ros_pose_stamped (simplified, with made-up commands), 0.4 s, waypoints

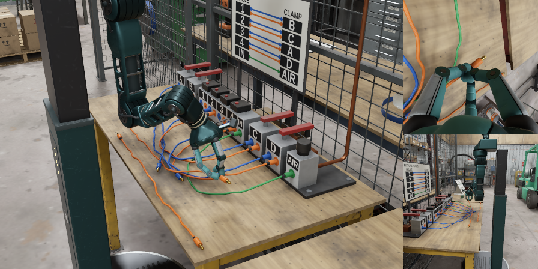R 231 -325 908, 13 -53 -83, -74 -62 28, 4, tips 0 -9 152, -10 -6 133, -10 6 152. Base. Camera -299 -1374 1605, 37 82 -44, 91 -42 -2
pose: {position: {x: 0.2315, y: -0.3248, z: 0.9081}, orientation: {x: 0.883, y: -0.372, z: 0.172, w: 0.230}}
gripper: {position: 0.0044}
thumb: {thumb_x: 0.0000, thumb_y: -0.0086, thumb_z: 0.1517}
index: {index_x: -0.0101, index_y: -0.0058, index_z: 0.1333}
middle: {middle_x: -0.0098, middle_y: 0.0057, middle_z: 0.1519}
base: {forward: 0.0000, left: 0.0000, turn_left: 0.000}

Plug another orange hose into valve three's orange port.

pose: {position: {x: 0.2824, y: -0.2381, z: 0.9131}, orientation: {x: 0.926, y: -0.245, z: 0.205, w: 0.201}}
gripper: {position: 0.0000}
thumb: {thumb_x: 0.0000, thumb_y: 0.0063, thumb_z: 0.1434}
index: {index_x: -0.0091, index_y: -0.0050, index_z: 0.1342}
middle: {middle_x: 0.0051, middle_y: -0.0033, middle_z: 0.1417}
base: {forward: -0.0001, left: 0.0000, turn_left: 0.000}
